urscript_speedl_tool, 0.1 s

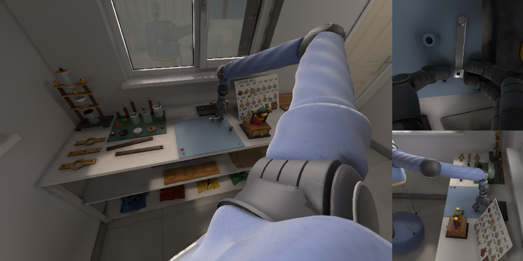R 180 617 842, 0 100 0, -4 0 100, 24, tips 0 -24 158, 15 22 160, -15 23 160. Base. Camera 627, 0 66 75, 100 0 0

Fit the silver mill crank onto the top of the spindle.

speedl(in_tool([-0.004, -0.006, 0.005, 0.00, 0.00, 0.00]), a=5)
rq_move(232)
set_thumb([0.000, 0.010, 0.000])
set_index([0.000, -0.010, 0.000])
set_middle([0.000, -0.010, 0.000])
set_base([0.000, 0.000, 0.00])
